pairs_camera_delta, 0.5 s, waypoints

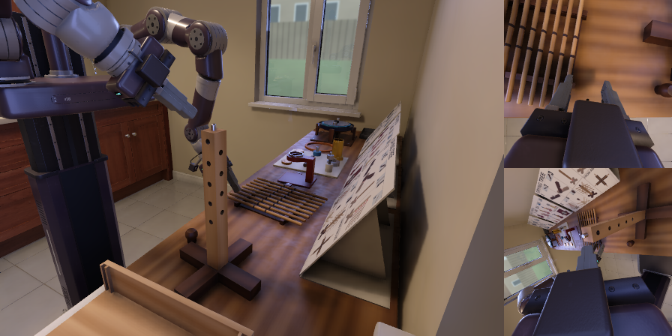R -117 -102 490, 55 46 70, -42 88 -24, 0. L -71 79 891, 47 88 3, -58 34 -74, 56. Base. Camera 469, 2 -93 -37

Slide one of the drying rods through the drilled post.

R: position x=+45 y=-22 z=+6 rotation rx=+15.6 ry=+5.7 rz=+10.8 grip=+1 | L: position x=+4 y=-1 z=+39 rotation rx=+11.9 ry=-6.9 rz=+18.4 | base forward=+0 left=+0 turn_left=+0.0
